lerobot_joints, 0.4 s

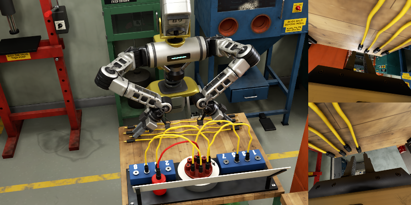R joints 105 33 -126 116 86 -105 -6, 359 -275 52, -6 -71 -71, 100 -7 0, 24. L joints 108 11 -127 104 94 -99 -10, 394 179 52, 5 71 -70, -100 8 0, 24. Torso joints 411. Base. Camera 1681 -372 1168, -80 12 -58, 19 98 -6
{"right_j1.pos": 105.4, "right_j2.pos": 32.7, "right_j3.pos": -125.5, "right_j4.pos": 115.9, "right_j5.pos": 85.7, "right_j6.pos": -105.1, "right_j7.pos": -6.2, "right_grip.pos": 21, "left_j1.pos": 108.1, "left_j2.pos": 10.8, "left_j3.pos": -127.4, "left_j4.pos": 103.7, "left_j5.pos": 94.0, "left_j6.pos": -98.7, "left_j7.pos": -9.7, "left_grip.pos": 22, "t1.pos": 411.0, "forward.pos": 0.0, "left.pos": 0.0, "turn_left.pos": 0.0}

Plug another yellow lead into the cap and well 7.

{"right_j1.pos": 105.0, "right_j2.pos": 32.7, "right_j3.pos": -125.6, "right_j4.pos": 115.7, "right_j5.pos": 85.4, "right_j6.pos": -104.7, "right_j7.pos": -5.9, "right_grip.pos": 21, "left_j1.pos": 107.7, "left_j2.pos": 10.8, "left_j3.pos": -127.5, "left_j4.pos": 103.5, "left_j5.pos": 93.7, "left_j6.pos": -98.3, "left_j7.pos": -9.4, "left_grip.pos": 21, "t1.pos": 411.0, "forward.pos": 0.0, "left.pos": 0.0, "turn_left.pos": 0.0}
